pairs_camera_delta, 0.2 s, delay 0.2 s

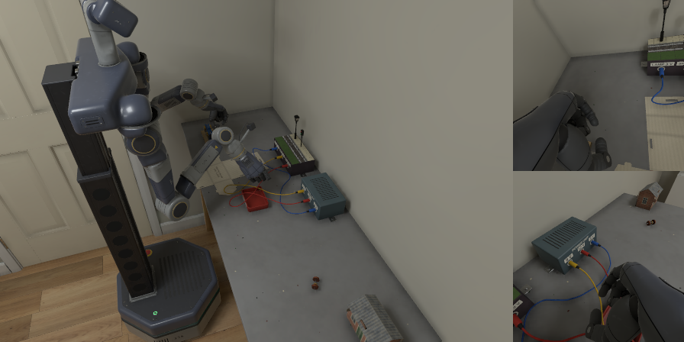R 31 12 1393, 38 37 85, 57 63 -53, 10, tips 18 29 107, 17 65 108, 7 43 74, -10 40 66, -21 39 60. L -161 -199 1593, 16 87 46, -59 46 -67, 10, tips 18 -29 106, 18 -65 107, 7 -43 75, -10 -40 66, -21 -39 60. Base. Camera 1020, -1 -76 -65

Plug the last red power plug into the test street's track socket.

done
